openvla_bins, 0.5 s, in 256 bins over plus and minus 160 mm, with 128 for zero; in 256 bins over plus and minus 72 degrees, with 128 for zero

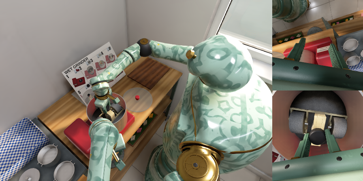R -166 99 886, 1 62 79, -29 75 -59, 36. L -98 259 634, 0 62 78, -93 29 -23, 58. Base. Camera 968, 0 -62 -78

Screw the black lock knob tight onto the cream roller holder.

129 132 132 128 128 128 0 128 128 128 128 128 128 134 128 128 128
